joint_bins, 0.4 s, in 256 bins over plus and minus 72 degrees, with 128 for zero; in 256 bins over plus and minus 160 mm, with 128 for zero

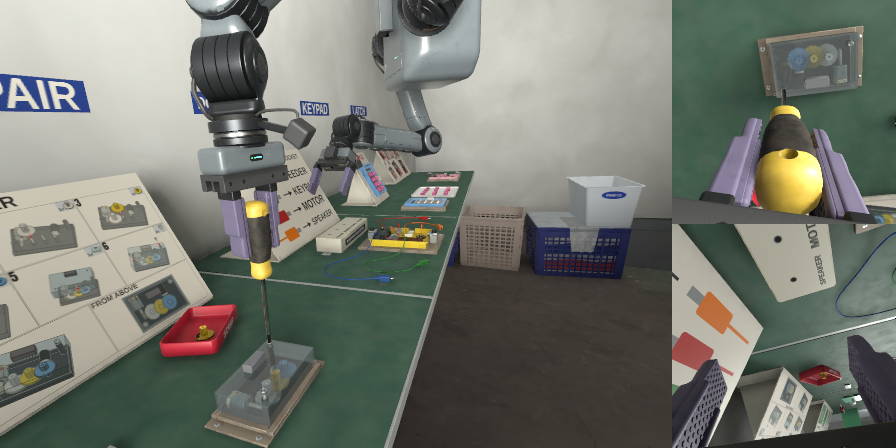R joints -24 4 -33 128 -18 -70 -7, 292 50 160, 35 51 -79, -82 58 0, 94. L joints -53 110 18 86 -54 14 60, 399 598 188, -1 0 -100, 68 73 -1, 36. Torso joints 513. Base. Camera 309 1042 320, -3 -97 -25, -100 5 -7

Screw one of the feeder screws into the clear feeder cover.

128 128 128 128 128 128 128 255 134 138 110 130 142 135 46 0 128 128 128 128
